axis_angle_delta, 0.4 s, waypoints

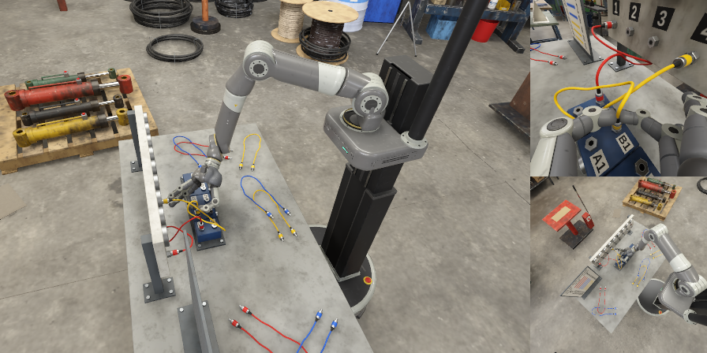R 671 -30 938, 54 68 -49, 79 -62 0, 0, tips 0 -14 156, 30 109 169, 0 9 159, -30 109 169. Base. Camera 836 868 1989, -32 -65 -69, -93 37 8

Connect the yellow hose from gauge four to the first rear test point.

position: 0.1 0.0 -1.4; rotation: -0.89 0.43 0.12 0.5; thumb: 0.0 1.7 -1.0; index: 0.0 -0.9 0.6; middle: 0.0 -2.7 -1.9; ring: 0.0 -0.5 0.3
base: 0.0 0.0 0.0
